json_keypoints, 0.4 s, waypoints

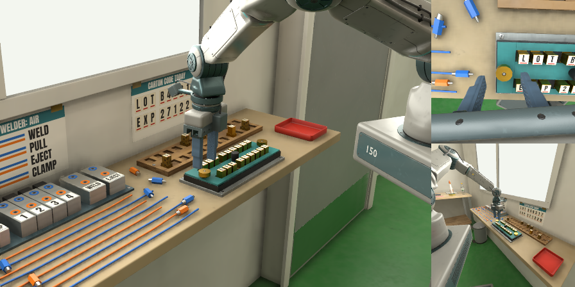R 457 -279 833, 1 -1 -100, -82 -58 0, 50. Base. Camera 930 763 1329, -40 -84 -37, -91 42 3
{"arm": {"points": [456.8, -278.3, 952.7, 486.2, -258.6, 832.8, 428.8, -299.3, 832.6]}, "base": [0.0, 0.0, 0.000]}

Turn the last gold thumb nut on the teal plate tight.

{"arm": {"points": [457.7, -279.2, 1028.4, 498.5, -250.3, 908.4, 416.9, -308.0, 908.4]}}
